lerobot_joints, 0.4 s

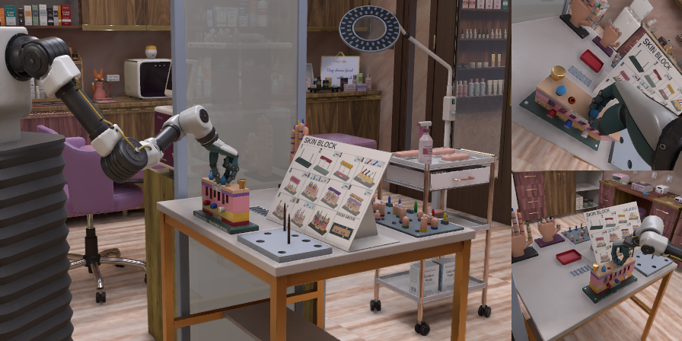R joints 7 35 100 13 -75 38, 471 -462 147, 0 0 -100, 85 -53 0, 13, tips 15 31 124, 24 57 125, 6 60 125, -10 43 56, -22 41 51. Torso joints 438. Base. Camera -1438 -1453 588, 89 41 -19, 42 -91 0
{"j1.pos": 7.3, "j2.pos": 34.9, "j3.pos": 99.6, "j4.pos": 13.4, "j5.pos": -75.1, "j6.pos": 37.6, "grip.pos": 13, "thumb_x.pos": 14.9, "thumb_y.pos": 30.8, "thumb_z.pos": 124.3, "index_x.pos": 24.5, "index_y.pos": 57.1, "index_z.pos": 125.1, "middle_x.pos": 6.3, "middle_y.pos": 60.2, "middle_z.pos": 125.2, "ring_x.pos": -10.5, "ring_y.pos": 43.3, "ring_z.pos": 55.7, "little_x.pos": -21.8, "little_y.pos": 41.3, "little_z.pos": 51.1, "t1.pos": 438.0, "forward.pos": 0.0, "left.pos": 0.0, "turn_left.pos": 0.0}

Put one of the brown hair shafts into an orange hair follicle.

{"j1.pos": 7.4, "j2.pos": 34.9, "j3.pos": 99.6, "j4.pos": 13.4, "j5.pos": -75.2, "j6.pos": 37.6, "grip.pos": 29, "thumb_x.pos": 14.9, "thumb_y.pos": 24.7, "thumb_z.pos": 124.3, "index_x.pos": 24.4, "index_y.pos": 68.3, "index_z.pos": 125.2, "middle_x.pos": 6.3, "middle_y.pos": 68.4, "middle_z.pos": 125.1, "ring_x.pos": -10.4, "ring_y.pos": 41.5, "ring_z.pos": 61.1, "little_x.pos": -21.4, "little_y.pos": 39.8, "little_z.pos": 55.9, "t1.pos": 438.0, "forward.pos": 0.1, "left.pos": 0.0, "turn_left.pos": 0.0}
